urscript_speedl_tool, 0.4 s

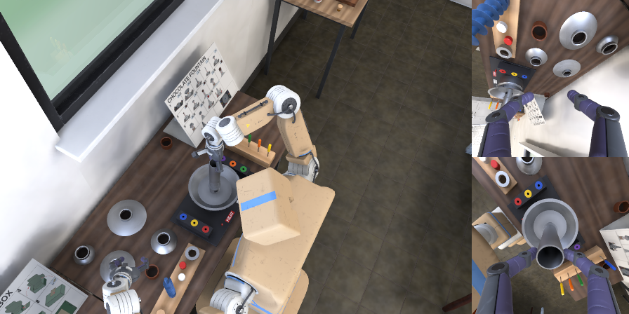R -15 1337 740, 0 100 0, -42 0 91, 37, tips 0 -27 145, 0 26 146. L -286 1379 378, -1 77 64, -100 0 -2, 55, tips 0 36 146, 0 -35 146. Base. Camera 1647, 4 87 50, 100 -5 0

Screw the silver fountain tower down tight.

speedl(in_tool([-0.001, 0.001, 0.000, 0.01, -0.01, 1.97]), a=5) # right
rq_move(210) # right
set_thumb([0.000, 0.000, 0.000]) # right
set_index([0.000, 0.000, 0.000]) # right
speedl(in_tool([0.000, 0.000, 0.000, 0.00, 0.00, 0.00]), a=5) # left
rq_move(143) # left
set_thumb([0.000, 0.000, 0.000]) # left
set_index([0.000, 0.000, 0.000]) # left
set_base([0.000, 0.000, 0.000])
